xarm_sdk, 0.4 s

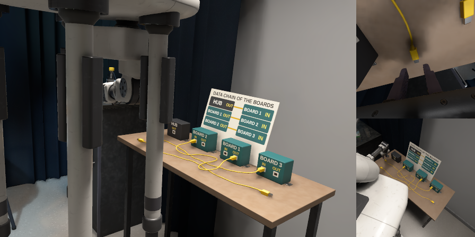R 829 326 66, 12 23 -97, -90 44 0, 31. Camera -561 -591 499, 85 47 -23, 49 -87 7
arm.set_servo_cartesian([829.4, 326.2, 66.4, -179.8, 14.8, -116.0])
arm.set_gripper_position(238)

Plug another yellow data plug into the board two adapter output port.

arm.set_servo_cartesian([827.5, 322.9, 50.5, -180.1, 15.4, -115.6])
